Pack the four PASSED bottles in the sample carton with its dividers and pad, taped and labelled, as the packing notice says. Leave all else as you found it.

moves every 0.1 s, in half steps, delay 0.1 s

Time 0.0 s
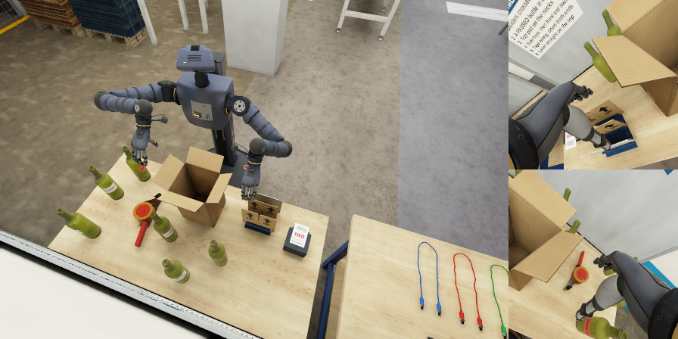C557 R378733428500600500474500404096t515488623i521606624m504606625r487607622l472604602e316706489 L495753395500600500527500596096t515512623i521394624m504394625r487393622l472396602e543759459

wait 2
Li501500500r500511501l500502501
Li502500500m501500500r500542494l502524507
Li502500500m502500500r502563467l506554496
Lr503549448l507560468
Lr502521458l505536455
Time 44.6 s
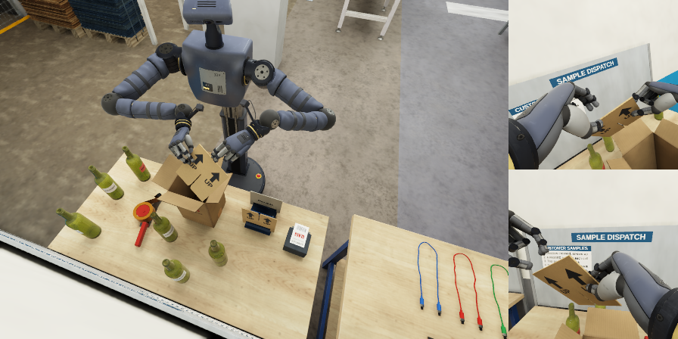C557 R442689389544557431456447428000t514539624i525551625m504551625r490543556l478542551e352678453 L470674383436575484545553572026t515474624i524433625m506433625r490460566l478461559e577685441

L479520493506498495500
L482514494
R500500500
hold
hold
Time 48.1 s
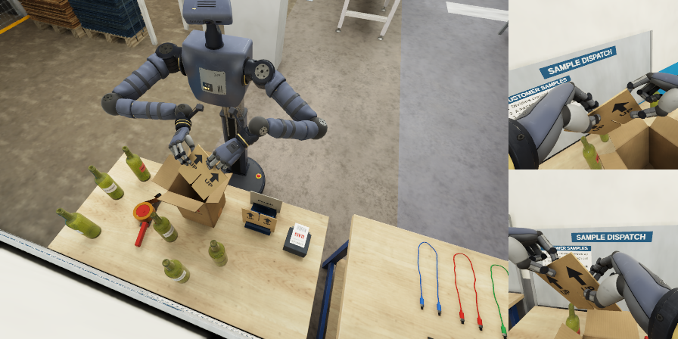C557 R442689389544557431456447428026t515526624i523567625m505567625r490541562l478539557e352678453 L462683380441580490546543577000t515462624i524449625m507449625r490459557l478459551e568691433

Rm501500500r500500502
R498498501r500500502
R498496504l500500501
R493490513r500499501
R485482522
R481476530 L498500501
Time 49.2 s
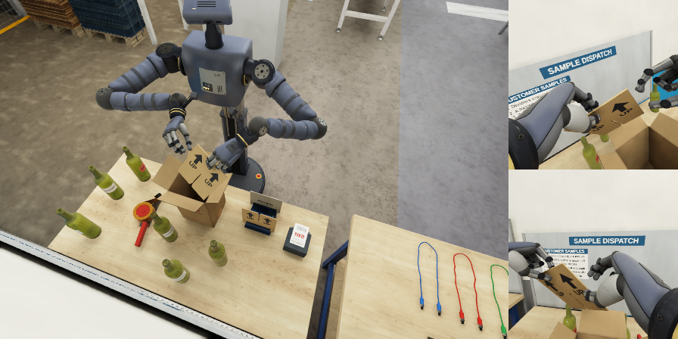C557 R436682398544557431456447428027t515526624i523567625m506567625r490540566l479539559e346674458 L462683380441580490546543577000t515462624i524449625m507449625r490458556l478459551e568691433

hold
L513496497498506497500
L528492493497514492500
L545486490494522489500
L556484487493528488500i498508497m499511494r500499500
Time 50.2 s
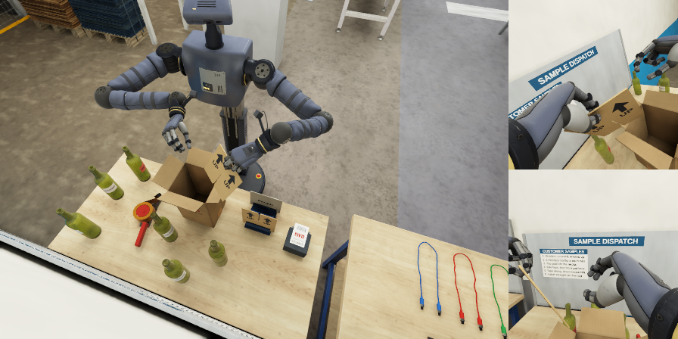C557 R436681398544557431456447428027t515526624i523567625m506567625r490540566l479539559e345674458 L481680376453588501575539554000t516462624i524449625m509449625r490457556l478459551e573684435

L541530491492532483500
L537542492492532483500
L532552492492532483500
L529558492493534485500
L529558492490534485500
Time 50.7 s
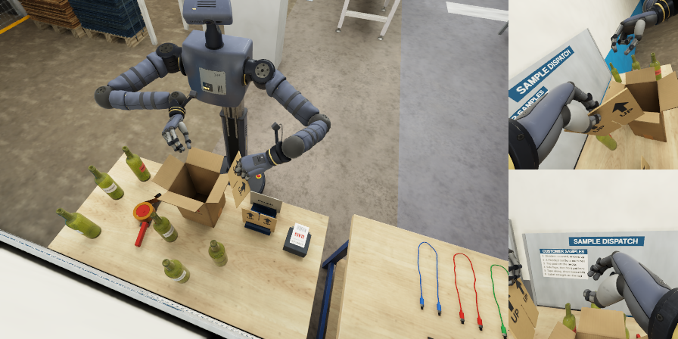C557 R436681398544557431456447428027t515526624i523567625m506567625r490540566l479539559e345674458 L493689374468594506592530525000t516462624i524449625m509449625r490457556l478459551e570686433

L529558495490532485500
L529558495492532483500
L529558495492532483500
L528560493492532483500
L528560493492532483500
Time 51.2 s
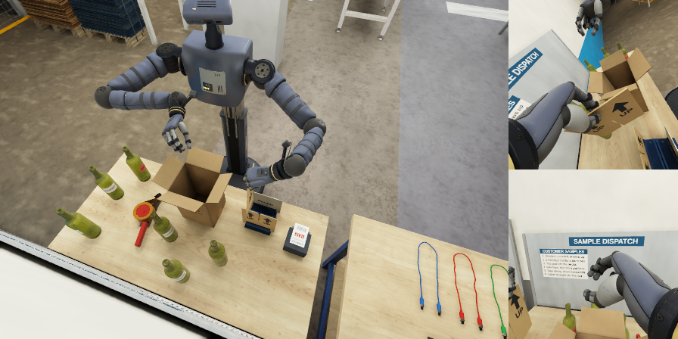C557 R436681398544557431456447428027t515526624i523567625m506567625r490540566l479539559e345674458 L501705372483598506598517494000t516462624i524449625m509449625r490457556l478459551e566689429

L529560495493530485500t502479492i497507497m496512494
L525566496493526488500
L519570498494520489500
L512562499497512492500
L504546499
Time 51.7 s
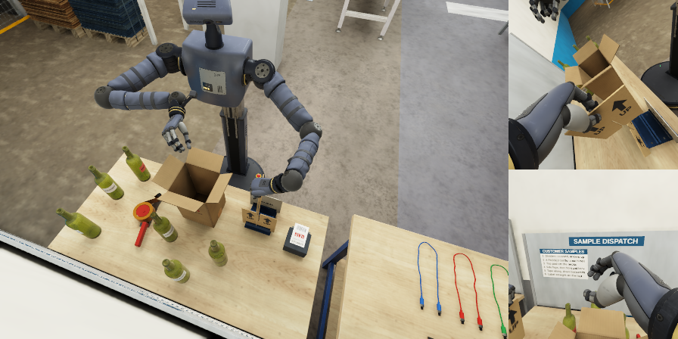C557 R436681398544557431456447428027t515526624i523567625m506567625r490540566l479539559e345674458 L509723370497600502595504468000t517461624i523448625m508450625r490457556l478459551e562692428

L498524501
hold
hold
hold
hold
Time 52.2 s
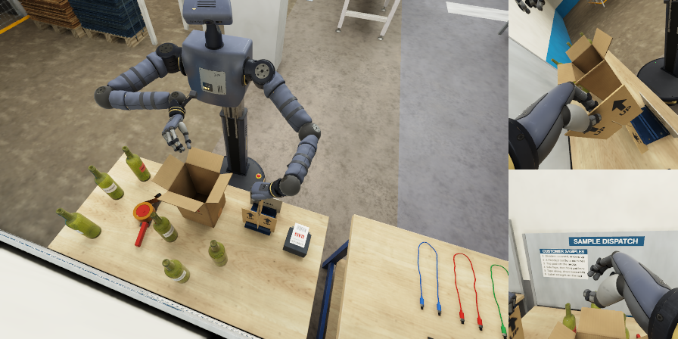C557 R435681398544557431456447428027t515526624i523567625m506567625r490540566l479539559e345674458 L509729370498600502594502466000t517461624i523448625m508450625r490457556l478459551e562694428

hold
L501504502500506503500
L501510504501510504500
L499512506501512504500
L498512507500514503500
L498516504500512503500
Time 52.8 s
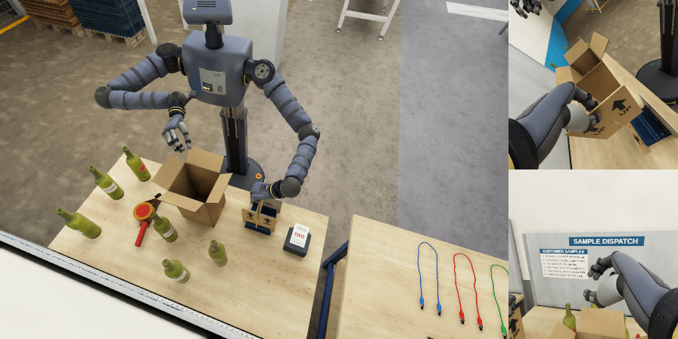C557 R436681398544557431456447428027t515526624i523567625m506567625r490540566l479539559e345674458 L509731371496600502592505460000t517461624i523448625m508450625r490457556l478459551e561695428

L500522503501508502500
L500524503e500502500
L500526503
L500528500
L500534500t501480491i499508497m497512492
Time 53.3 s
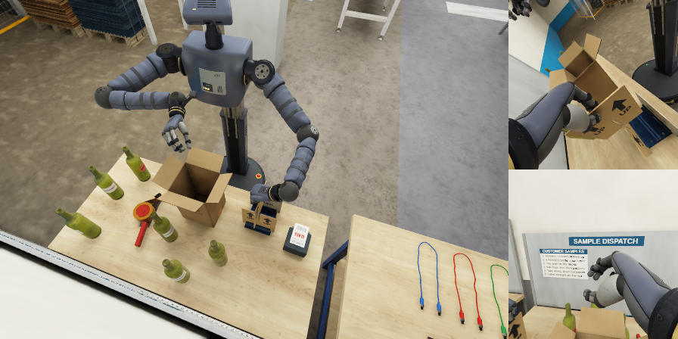C557 R435682398544557431456447428027t515526624i523567625m506567625r490540566l479539559e345674458 L509737372495600503589506455000t517461624i523448625m508450625r490457556l478459551e560696428

L500542500
L500548500m498510494
L500552500i498507497m501506497
L500554500t501480492m502505498
L500550500
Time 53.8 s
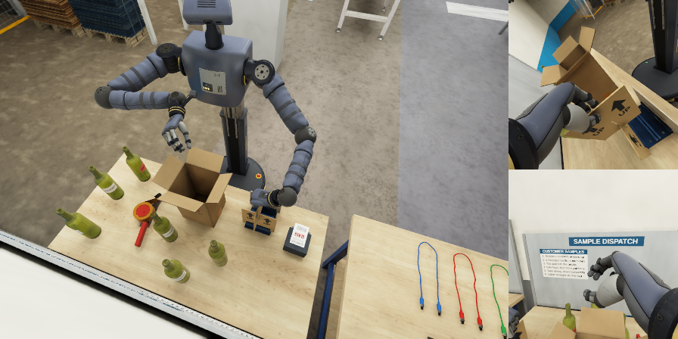C557 R435681399544557431456447428027t515526624i523567625m506567625r490540566l479539559e345674458 L509748372495600503589506455000t516461624i524448625m503450624r490457556l478459551e558700428

L500544500t500481492m501508495
L501534502
L501530502m500510494
L500530500
L500532500
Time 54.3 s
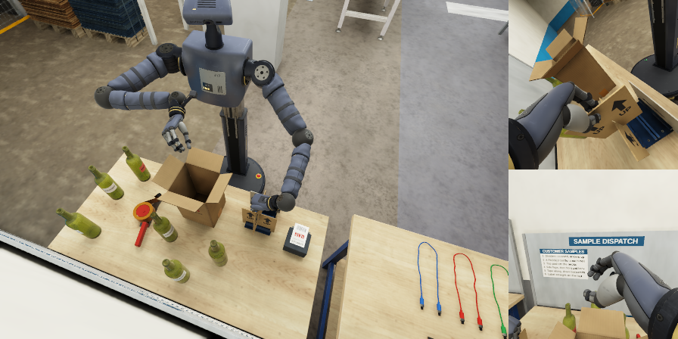C557 R435681398544557431456447428027t515526624i523567625m506567625r490540566l479539559e345674458 L509758372495600503589506455000t516461623i524447625m506449625r490457556l478459551e556704429

L500538500
L498542501
L500542500
L502538499
L500526500
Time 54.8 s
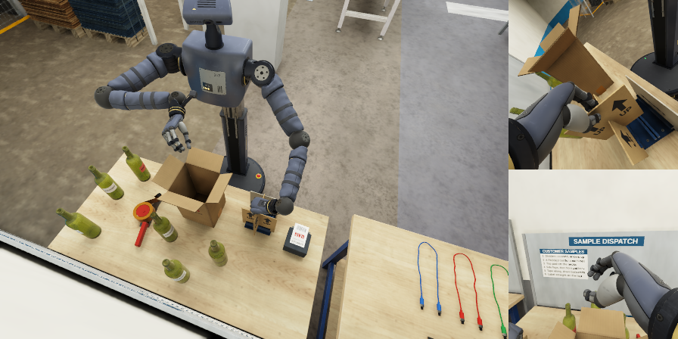C557 R435681399544557431456447428027t515526624i523567625m506567625r490540566l479539559e345674458 L509768372495600503589506455000t516461623i524447625m507449625r490457556l478459551e553707429

hold
hold
hold
R481510505 L500482500
R456522509 L500462500
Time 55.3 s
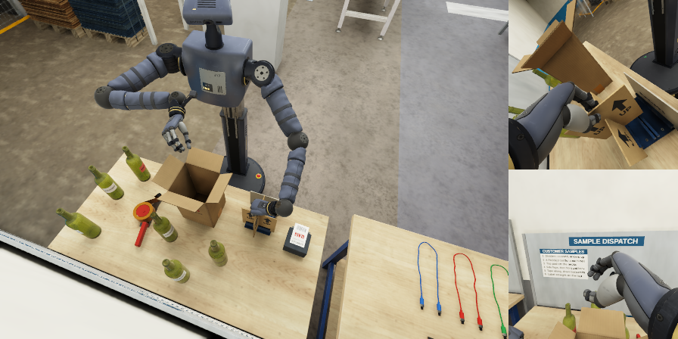C557 R435681398544557431456447428027t515526624i523567625m506567625r490540566l479539559e345674458 L509771372495600503589506455000t516461623i524447625m507449625r490457556l478459551e551708429

R434536516e444512572 L500448500e520478500
R416544523e435510595 L497444502
R407548525e434512613 L498438501
R405552524e441508623 L500428500
R406552523e454502623 L502414499t498481492
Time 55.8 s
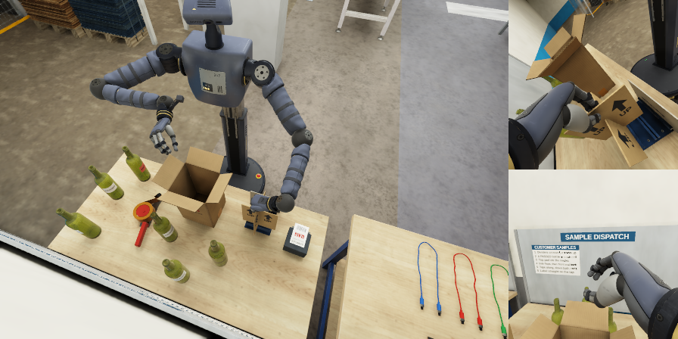C557 R417691403544557431456447428027t515526624i523567625m506567625r490540566l479539559e331677479 L509758372495600503589506455000t516461623i524447625m507449625r490457556l478459551e556703429

R408552522e464496620 L500404500
R406552523e475488614 L500398500500498500500
R405552524e485482604 L500396500500496500500
R409548523 L500394500501494502500
R418544519 L500396500500494500500
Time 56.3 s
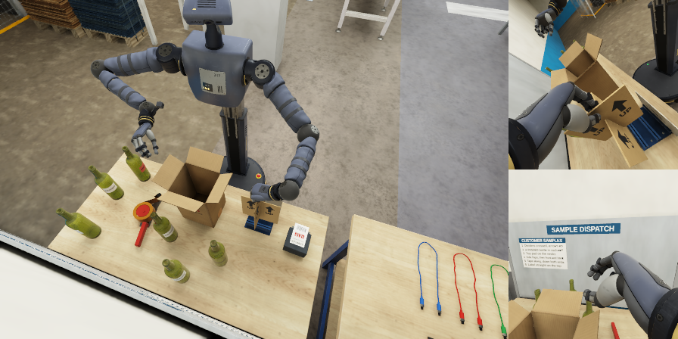C557 R392705409545557431456447428027t515526624i523567625m506567625r490540566l479539559e322675511 L509732372495600502590506456000t516461623i524447625m507449625r490457556l478459551e561695428

R436536515 L500396500500492500500
R455526510 L500398500500492500500
R478512505 L502398499500492500500
R493504501 L500396500501492502500e498456484
L494396502501492502500e500442484
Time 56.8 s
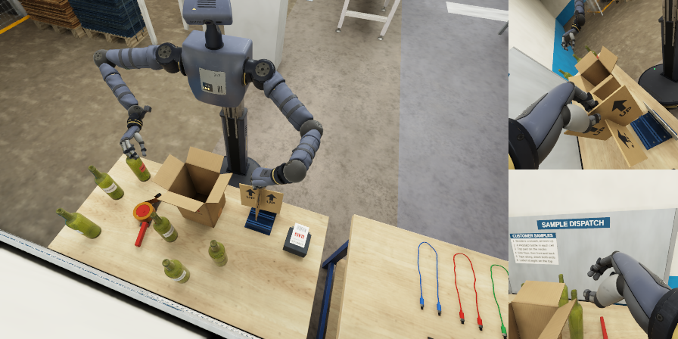C557 R376714413545557431456447428027t515526624i523567625m506567625r490540566l479539559e321673523 L509704372495600501593505462000t516461623i524447625m507449625r490457556l478459551e562686424

L484400505500490500500i498509497e496448485
L464406513500490500500e485460481
L446418519500490500500e480470480
R500498500 L427438524500490500500
L411458529500490500500
